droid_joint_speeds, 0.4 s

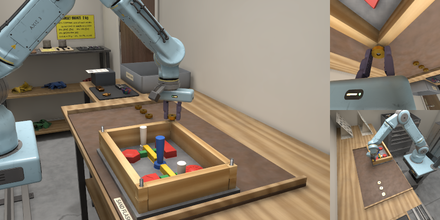R joints 23 39 17 100 -28 51 -63, 574 -98 101, 0 1 -100, -78 63 1, 28. Torso joints 519. Base. Camera 161 -979 445, 39 86 -32, 91 -41 1

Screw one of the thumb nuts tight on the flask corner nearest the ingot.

[-0.43, 0.01, -0.57, -0.10, 0.51, 0.01, 1.80, 0.67, 0.000, 0.000, 0.000, 0.000]
